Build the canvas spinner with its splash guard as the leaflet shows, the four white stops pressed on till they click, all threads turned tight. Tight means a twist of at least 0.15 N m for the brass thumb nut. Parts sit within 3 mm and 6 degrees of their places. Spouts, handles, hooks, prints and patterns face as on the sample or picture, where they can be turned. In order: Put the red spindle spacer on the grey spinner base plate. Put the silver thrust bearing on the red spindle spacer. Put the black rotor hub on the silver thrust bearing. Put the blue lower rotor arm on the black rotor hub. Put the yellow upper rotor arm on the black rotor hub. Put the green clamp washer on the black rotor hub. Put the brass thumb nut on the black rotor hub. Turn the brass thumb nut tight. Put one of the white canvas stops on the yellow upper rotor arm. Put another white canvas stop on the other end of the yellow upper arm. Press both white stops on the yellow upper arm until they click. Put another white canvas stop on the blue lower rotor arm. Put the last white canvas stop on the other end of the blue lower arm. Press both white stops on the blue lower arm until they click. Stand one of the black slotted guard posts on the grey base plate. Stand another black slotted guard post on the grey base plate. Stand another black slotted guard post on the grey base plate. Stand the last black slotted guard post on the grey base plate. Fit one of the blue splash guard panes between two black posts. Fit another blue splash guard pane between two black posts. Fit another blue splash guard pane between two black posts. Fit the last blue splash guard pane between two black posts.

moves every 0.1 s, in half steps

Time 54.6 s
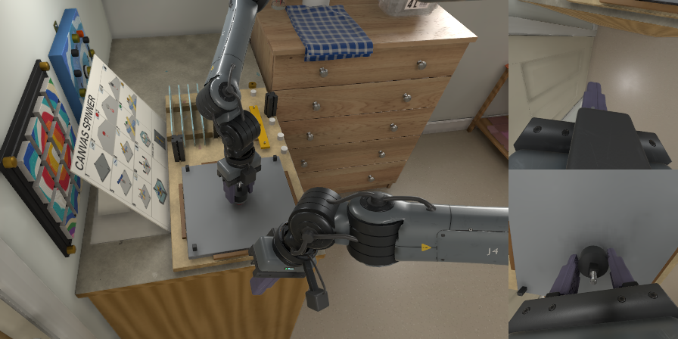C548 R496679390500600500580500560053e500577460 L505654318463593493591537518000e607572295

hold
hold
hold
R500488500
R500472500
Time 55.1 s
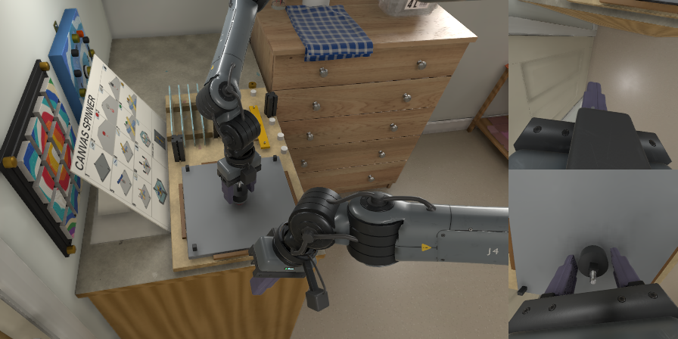C548 R496678390500600500580500560056e499577461 L505654318463593493591537518000e607572295

R498454504
R499442508
R500438517
R500444532
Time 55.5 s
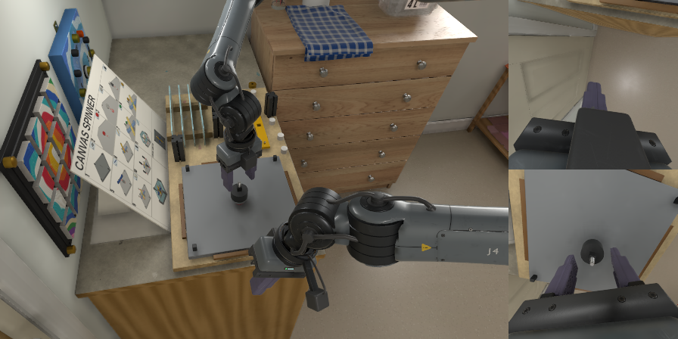C548 R496666392500600500580500560056e499576465 L505654318463593493591537518000e607572295

R500458552500506500500
R500472569500514500497
R501490588502516499500
R500504598502516499500
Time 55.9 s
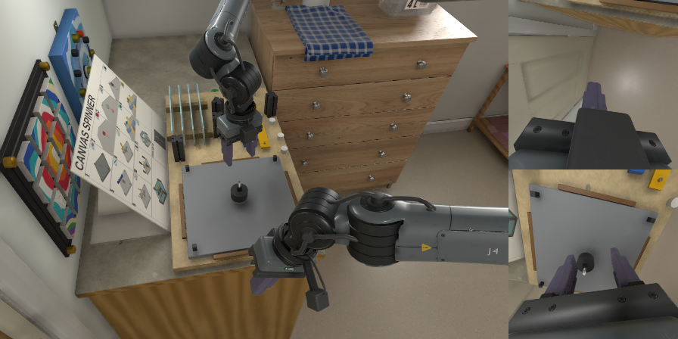C548 R496659406500600500585500553056e500573480 L505654318463593493591537518000e607572295

R499510603500516500500e520462594
R499512603500516500500
R498512604500514500496
R499512603500514500494
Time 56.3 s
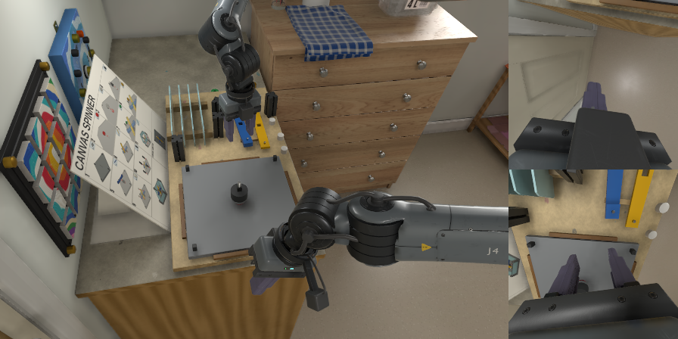C548 R495662429500600500591500542049e505564500 L505654318463593493591537518000e607572295

R499512603500516500500
R499512603500516500500
R499512599498516501500
R500516590498516501500
